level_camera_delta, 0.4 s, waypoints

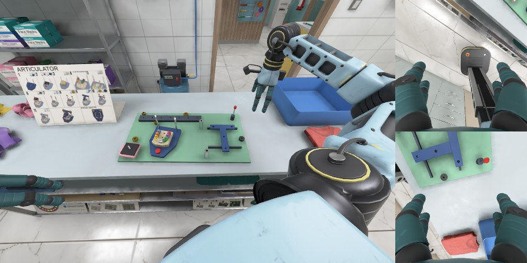R 256 357 482, 0 100 0, 23 0 97, 112, tips 19 -66 131, 19 66 131, -19 66 131, -19 -66 131. L -344 299 52, 0 100 0, 84 0 55, 112, tips 19 66 131, 19 -66 131, -19 -66 131, -19 66 131. Base. Head -33 50. Camera 574, 0 76 65, 100 0 0

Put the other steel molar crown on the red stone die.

R500500500500500500499t500500500m500500500r500500500 B433397500
